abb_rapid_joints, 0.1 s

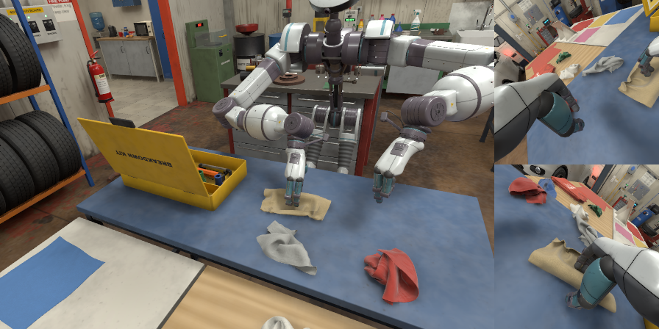R joints 84 27 -71 104 30 -83 64, 739 39 21, 0 0 -100, 100 9 0, 63, tips 22 16 153, 30 99 155, 6 100 154. L joints 115 62 -96 101 72 -50 28, 792 315 136, 0 0 -100, -95 31 0, 9, tips 21 -38 153, 23 -79 155, 9 -55 93. Torso joints 457. Base. Camera 1564 294 668, -76 -41 -51, -44 89 -7
T_ROB_R: MoveAbsJ [83.6,26.7,-70.9,104.2,30.2,-83.2,64.2], vmax, fine, tool0;
T_ROB_R: g_MoveTo 62.8;
T_ROB_R: Set_thumb [21.6,16.4,152.9];
T_ROB_R: Set_index [29.5,99.3,154.6];
T_ROB_R: Set_middle [6.1,99.7,154.5];
T_ROB_L: MoveAbsJ [115.2,62.1,-95.8,100.7,72.4,-49.8,27.6], vmax, fine, tool0;
T_ROB_L: g_MoveTo 8.8;
T_ROB_L: Set_thumb [21.4,-37.5,153.1];
T_ROB_L: Set_index [23.4,-78.8,155.0];
T_ROB_L: Set_middle [8.7,-54.6,93.1];
Set_torso [456.7];
Set_base [0.0,0.0,0.0];

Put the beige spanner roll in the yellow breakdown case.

T_ROB_R: g_MoveTo 62.9;
T_ROB_R: Set_thumb [21.6,15.7,152.7];
T_ROB_R: Set_index [29.5,99.1,154.7];
T_ROB_R: Set_middle [6.1,99.6,154.1];
T_ROB_L: g_MoveTo 9.0;
T_ROB_L: Set_thumb [22.0,-37.5,153.2];
T_ROB_L: Set_index [23.4,-78.8,155.1];
T_ROB_L: Set_middle [8.6,-54.7,93.1];
